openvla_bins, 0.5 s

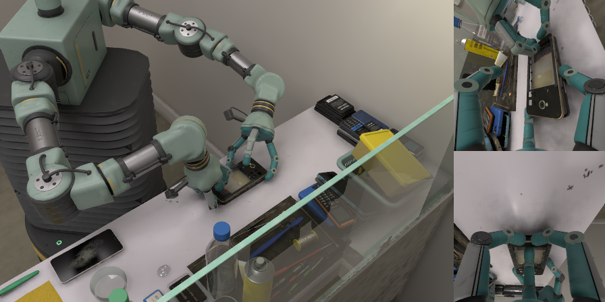R -34 109 1162, 21 58 79, -17 -77 61, 15, tips 0 -15 131, 12 5 130, -17 9 134. L 55 42 1190, -25 91 -32, -78 1 62, 102, tips 0 62 146, 50 -28 147, -50 -30 146. Camera 905, 1 -71 -70

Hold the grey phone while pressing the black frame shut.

128 128 128 128 128 128 48 128 124 129 135 132 130 123 130 130 128 128 128 128 128 128 185 128 128 128 128 128 128 128 128 128
